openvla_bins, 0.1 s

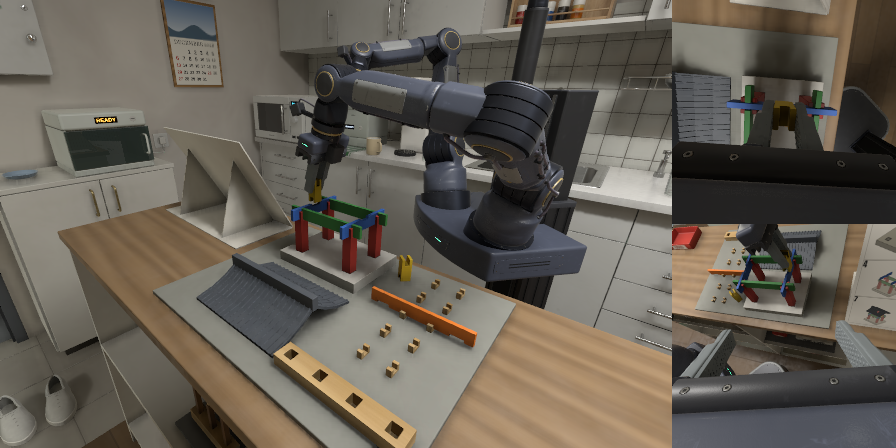R 33 -312 926, -18 89 -43, -91 2 42, 110. L -49 -87 755, -23 80 55, 66 -29 70, 21. Base. Camera 1269, 1 -92 -38

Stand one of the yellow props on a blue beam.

128 128 128 128 128 128 255 128 131 130 128 128 128 0 128 128 128
